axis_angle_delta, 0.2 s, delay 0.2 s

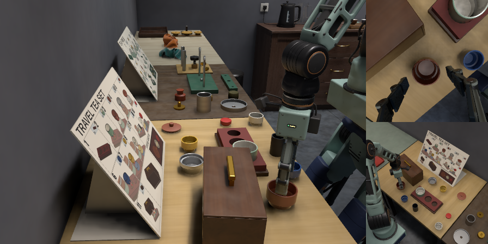R 369 246 81, 0 0 -100, -50 -87 0, 91. Base. Camera 659 846 518, -7 -90 -43, -100 8 0

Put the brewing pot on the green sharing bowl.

position: 0.3 -0.1 -2.7
